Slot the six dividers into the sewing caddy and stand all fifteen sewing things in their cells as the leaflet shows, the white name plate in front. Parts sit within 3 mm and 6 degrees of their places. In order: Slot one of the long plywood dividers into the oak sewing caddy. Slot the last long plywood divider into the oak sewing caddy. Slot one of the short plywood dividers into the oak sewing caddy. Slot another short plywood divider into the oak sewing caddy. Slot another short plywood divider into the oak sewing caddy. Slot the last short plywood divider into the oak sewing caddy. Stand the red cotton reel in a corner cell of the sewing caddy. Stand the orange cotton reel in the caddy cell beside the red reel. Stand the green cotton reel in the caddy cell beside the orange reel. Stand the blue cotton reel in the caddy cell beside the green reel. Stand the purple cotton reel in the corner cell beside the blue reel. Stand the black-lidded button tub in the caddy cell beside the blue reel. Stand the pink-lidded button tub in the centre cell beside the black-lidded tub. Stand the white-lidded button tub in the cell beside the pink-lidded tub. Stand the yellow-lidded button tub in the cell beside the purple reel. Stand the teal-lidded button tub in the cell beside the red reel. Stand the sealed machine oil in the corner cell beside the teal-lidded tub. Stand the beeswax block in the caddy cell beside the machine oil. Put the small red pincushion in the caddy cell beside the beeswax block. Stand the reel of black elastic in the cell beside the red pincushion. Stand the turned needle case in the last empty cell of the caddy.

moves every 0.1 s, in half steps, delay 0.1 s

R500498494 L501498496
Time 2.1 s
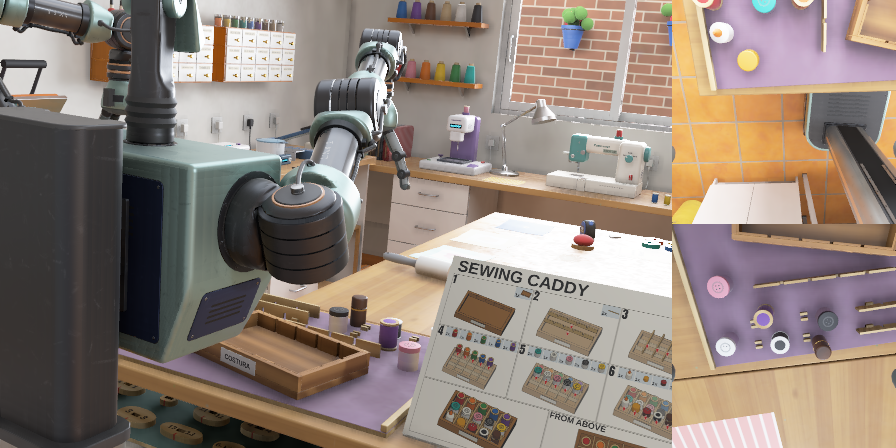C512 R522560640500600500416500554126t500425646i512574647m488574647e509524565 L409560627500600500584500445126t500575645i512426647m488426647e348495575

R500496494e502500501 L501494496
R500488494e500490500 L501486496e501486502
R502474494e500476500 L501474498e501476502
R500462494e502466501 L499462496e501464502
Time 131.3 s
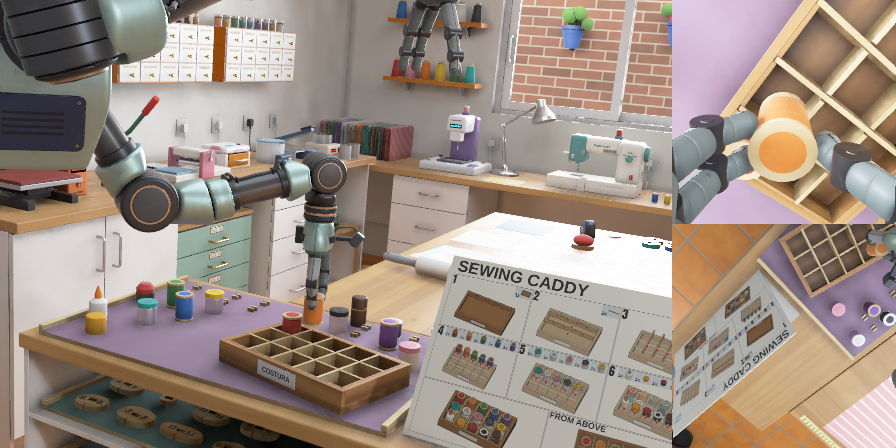C512 R538505574500600500463500593126t500425646i512574647m488574647e484470520 L500618623500600500490500401030t500524645i512477646m488478646e426569593

L499516498
hold
hold
hold
L496512499
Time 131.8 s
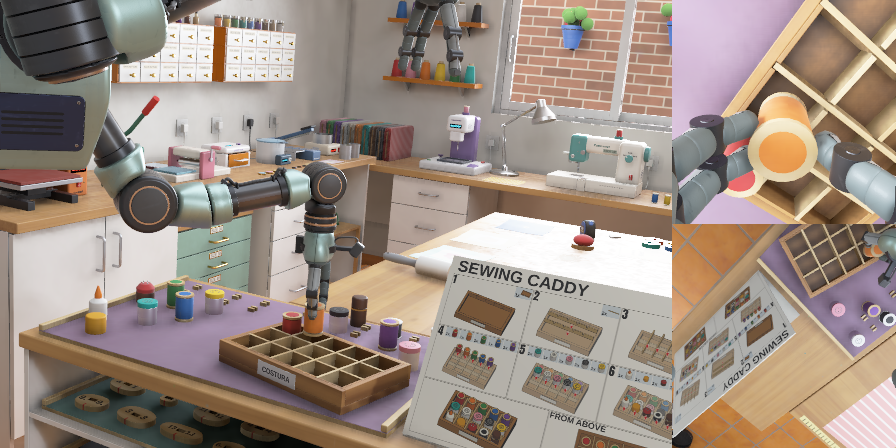C512 R538505574500600500463500593126t500425646i512574647m488574647e484470520 L500620623500600500490500401030t500524645i512477646m488478646e426570593

L498526499
L496536499
L498530499
L496524499
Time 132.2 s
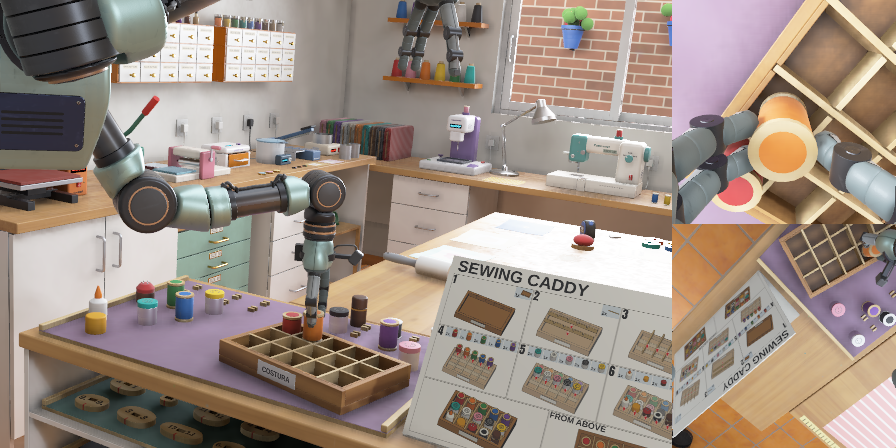C512 R538505574500600500463500593126t500425646i512574647m488574647e484471520 L500626623500600500490500401030t500524645i512477646m488478646e425570593

L499514498t500491497i500507498m500508498
L499506498t500497499i500502499m500503499
Lt500501500i500499500m500499500
Lt500502500i500498500m500498500
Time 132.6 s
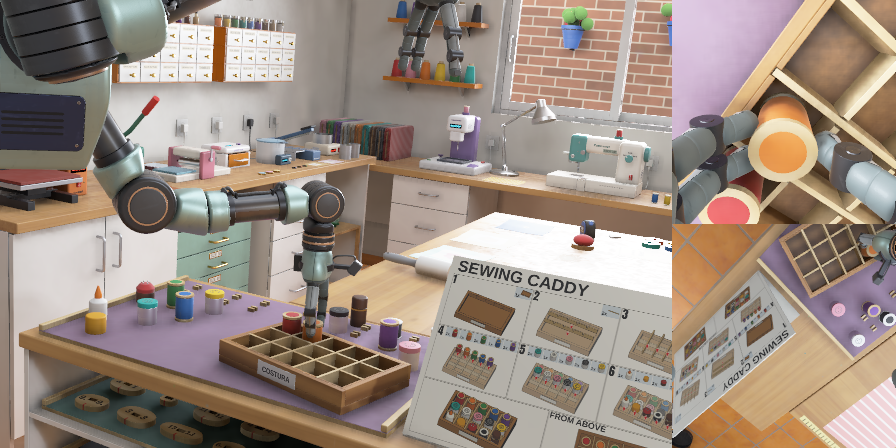C512 R538505574500600500463500593126t500425646i512574647m488574647e484470520 L500629623500600500490500401031t500525645i512477646m488478646e425570593

Lt500503500i500497500m500497500
hold
hold
Li500499500m500497500
Li500499500
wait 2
L499482498i500499500
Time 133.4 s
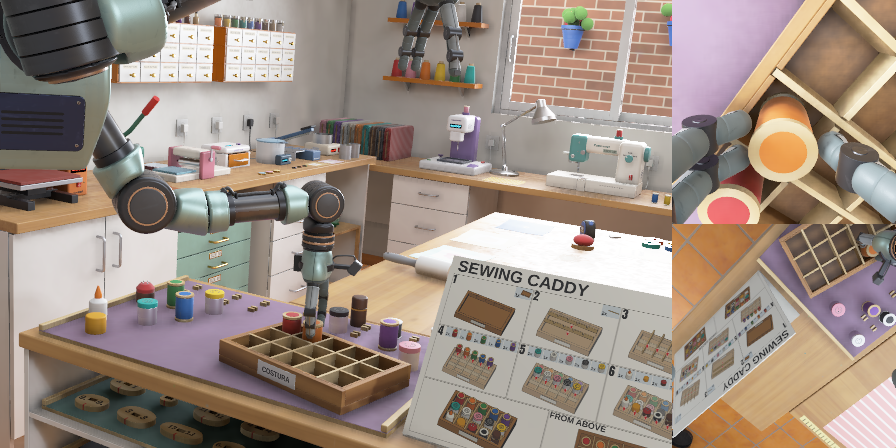C512 R538505574500600500463500593126t500425646i512574647m488574647e484471520 L500629623501600500490500401039t500529645i512473646m488472646e425570593

L496466499t500505500i500495500m500495500
L488460507t500506500i500494500m500494500
L472464520m500495500
L448472540
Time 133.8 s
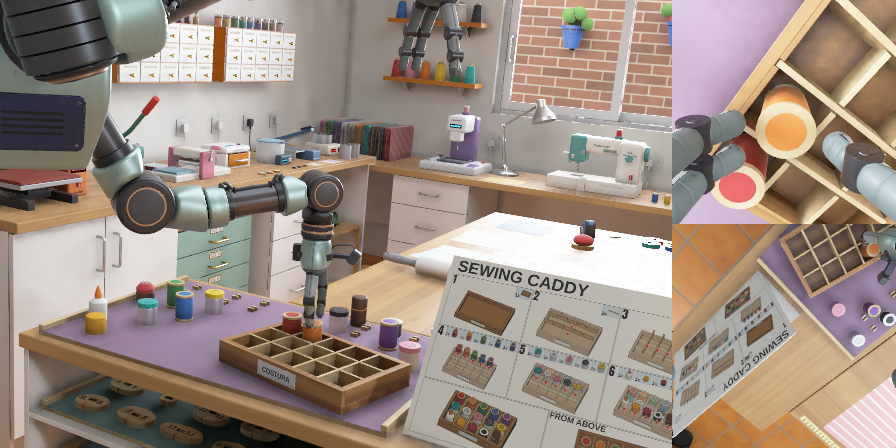C512 R538505574500600500463500593126t500425646i512574647m488574647e484470520 L499623624501600500490500401047t500533645i512469646m488468646e425570593

L427484557
L411494570500498500500
L409496571
L414498568500498500500
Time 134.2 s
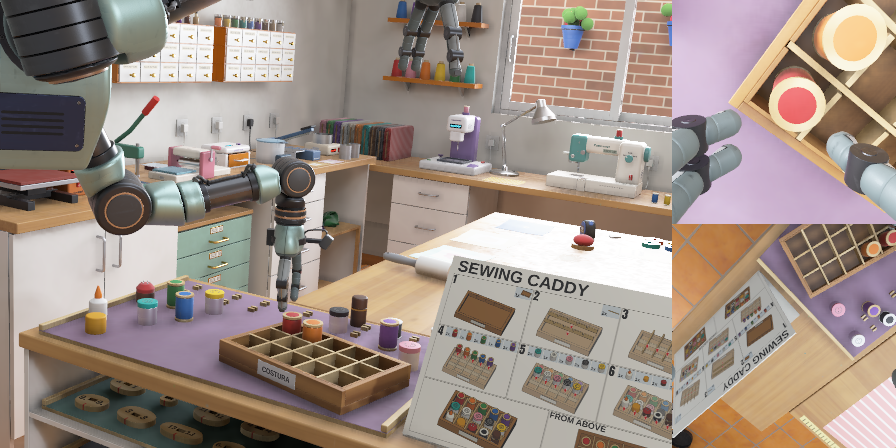C512 R538505574500600500463500593126t500425646i512574647m488574647e484470520 L484621636501600500491500400050t500534645i512467646m488467646e413573602

L417500565
L420500562500498500500
L422500560
L422500560500498500500
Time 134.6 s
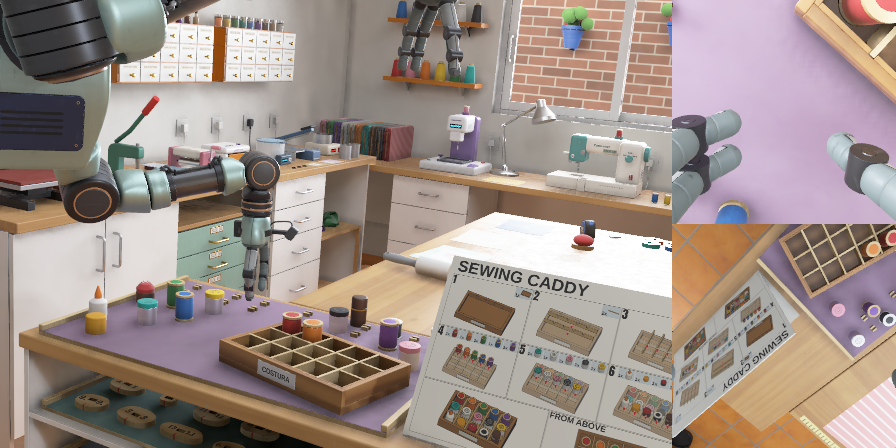C512 R538505574500600500463500593126t500425646i512574647m488574647e484471520 L465621652501600500492500400050t500534645i512467646m488467646e392569619

L425500557500498500500
L423498558
L423498558500498500500
L422498560
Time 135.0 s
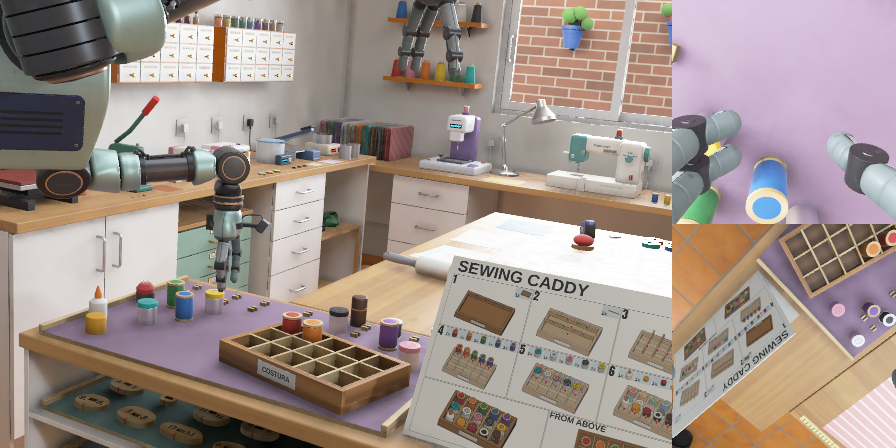C512 R538505574500600500463500593126t500425646i512574647m488574647e484471520 L450621664501600500493500400050t500534645i512467646m488467646e376560630

L422500560500498500500
L420502562500498500500
L420504562
L427506557502498501500
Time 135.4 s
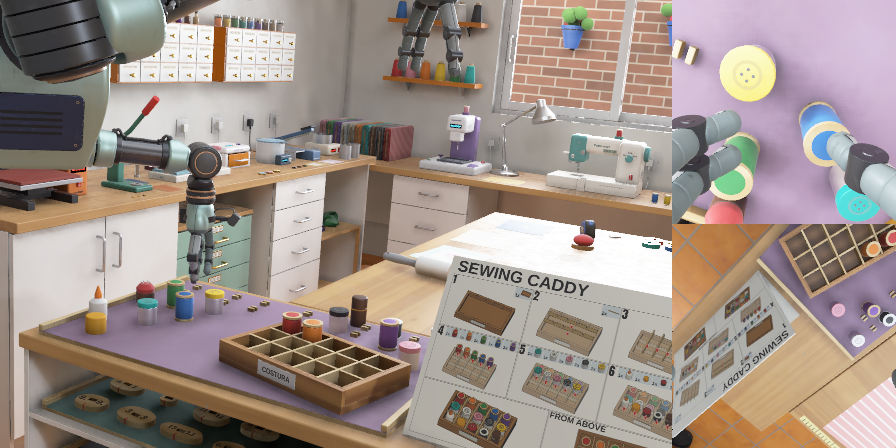C512 R538505574500600500463500593126t500425646i512574647m488574647e484471520 L434622677501600500494500400050t500534645i512467646m488467646e365547639

L438510546
L457512530
L476512514500500500500
L489508503
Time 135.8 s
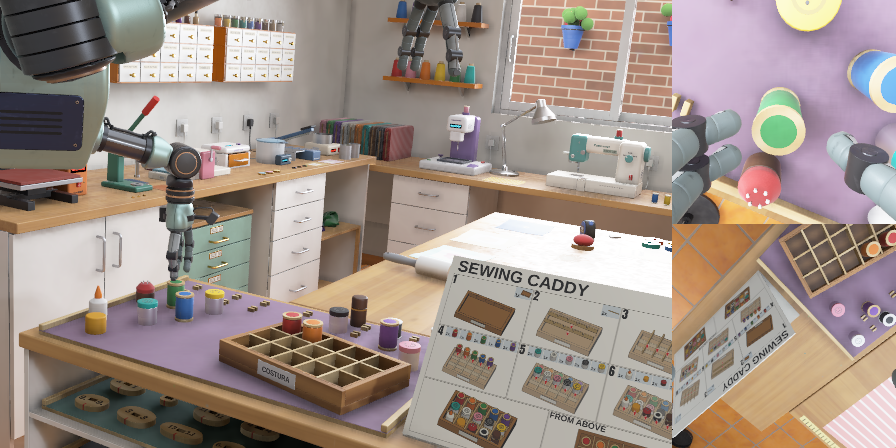C512 R538505574500600500463500593126t500425646i512574647m488574647e484471520 L425625684501600500495500400050t500534645i512467646m488467646e361542641

hold
L499498498
hold
L499498498
L499508496
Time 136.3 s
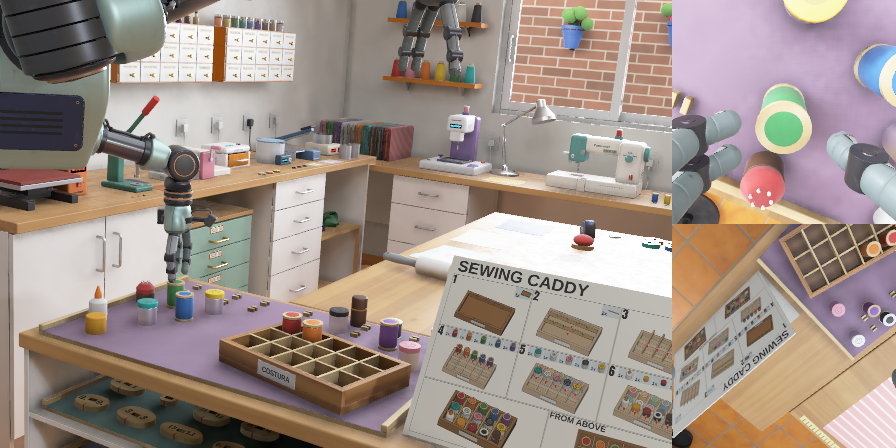C512 R538505574500600500463500593126t500425646i512574647m488574647e484471520 L424626684501600500495500400050t500534645i512467646m488467646e361542641

L501520496t500497500i500504500m500504500
L501526496t500498500i500501500m500502500
L499524496t500494499i500504499m500505499
L499518498t500496500i500504500m500505500
